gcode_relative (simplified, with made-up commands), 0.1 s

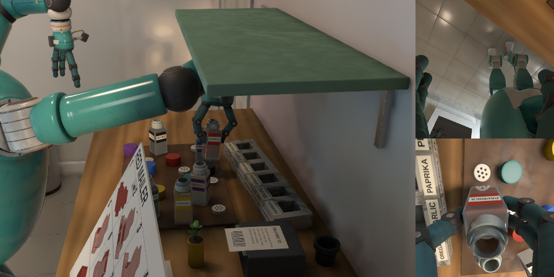R 531 -277 123, -22 -10 -97, -91 39 17, 35, tips 0 -26 145, 12 27 146, -12 27 146. L 323 196 219, 0 0 -100, 0 -100 0, 126, tips 0 75 145, 12 -74 147, -12 -74 147. Base. Camera -181 -1188 617, 56 73 -40, 80 -61 0

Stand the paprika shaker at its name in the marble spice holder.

T1 G91 G1 X0.0 Y0.0 Z0.0 A0.0 B0.0 C0.0 S20.6
M100 (base) 14.3 2.4 0.0
